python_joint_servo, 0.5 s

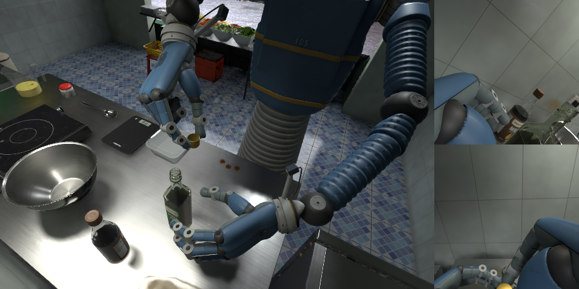R joints 137 -2 4 96 -66 14 99, 837 -106 341, 12 53 -84, 98 -22 0, 11, tips 27 49 197, 29 101 200, 11 72 102, -19 69 90. L joints 65 15 100 40 -20 -28 -19, 923 -45 161, -7 -94 -34, -100 7 0, 99, tips 26 -12 198, 37 -137 200, 7 -137 199, -22 -138 194. Torso joints 462. Camera 1167 118 708, -64 -30 -71, -48 88 7
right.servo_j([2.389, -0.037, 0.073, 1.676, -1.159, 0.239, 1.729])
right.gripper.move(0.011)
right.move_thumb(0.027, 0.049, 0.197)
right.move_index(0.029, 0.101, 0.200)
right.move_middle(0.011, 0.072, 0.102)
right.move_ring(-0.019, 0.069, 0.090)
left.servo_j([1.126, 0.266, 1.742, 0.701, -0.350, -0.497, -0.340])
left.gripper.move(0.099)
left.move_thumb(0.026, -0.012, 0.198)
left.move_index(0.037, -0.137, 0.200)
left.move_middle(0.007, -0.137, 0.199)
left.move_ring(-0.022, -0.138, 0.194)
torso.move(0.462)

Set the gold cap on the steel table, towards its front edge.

right.servo_j([2.435, -0.384, -0.063, 1.856, -0.461, 0.308, 1.578])
right.gripper.move(0.000)
right.move_thumb(0.029, 0.067, 0.192)
right.move_index(0.032, 0.083, 0.195)
right.move_ring(-0.019, 0.068, 0.090)
left.servo_j([1.179, 0.406, 1.720, 0.785, -0.352, -0.559, -0.279])
